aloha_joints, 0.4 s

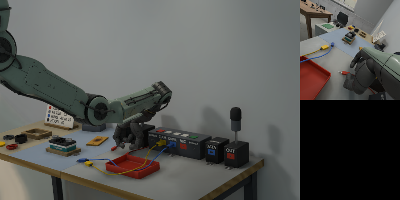R joints -19 48 45 38 -106 -86, 602 309 24, -18 -8 -98, -43 90 1, 11, tips 22 35 129, 24 78 130, 8 53 90, -13 48 80. Torso joints 636. Base. Camera -159 -1366 649, 45 86 -23, 88 -47 -6
[-0.339, 0.844, 0.793, 0.660, -1.845, -1.496, 0.10, 0.022, 0.035, 0.129, 0.024, 0.078, 0.130, 0.008, 0.053, 0.090, -0.013, 0.048, 0.080, 0.636, 0.000, 0.000, 0.000]

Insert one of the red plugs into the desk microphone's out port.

[-0.345, 0.854, 0.770, 0.642, -1.835, -1.517, 0.10, 0.022, 0.035, 0.128, 0.024, 0.078, 0.130, 0.007, 0.053, 0.089, -0.013, 0.048, 0.080, 0.636, 0.000, 0.000, 0.000]
